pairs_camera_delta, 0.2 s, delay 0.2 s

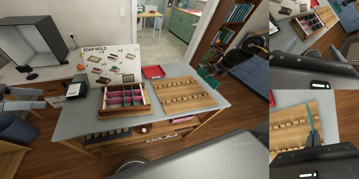R 514 -97 672, -8 36 93, 98 -16 14, 3. L -314 28 313, 65 10 75, 71 28 -65, 110. Base. Camera 561, 0 -67 -74

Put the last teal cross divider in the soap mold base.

R: position x=-78 y=-6 z=-30 rotation rx=+0.0 ry=+0.4 rz=+0.3 grip=-3 | L: position x=+0 y=+0 z=+0 rotation rx=+0.0 ry=+0.1 rz=+0.1 | base forward=+0 left=+0 turn_left=+0.0
